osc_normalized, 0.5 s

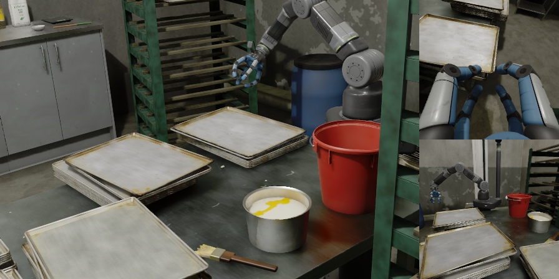R 468 -298 162, 52 66 -55, 43 -75 -50, 45, tips 0 -31 146, 31 0 147, -1 31 147, -31 0 146. Camera 335 1878 777, 12 -92 -37, -99 -10 -6

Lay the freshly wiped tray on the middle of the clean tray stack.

done
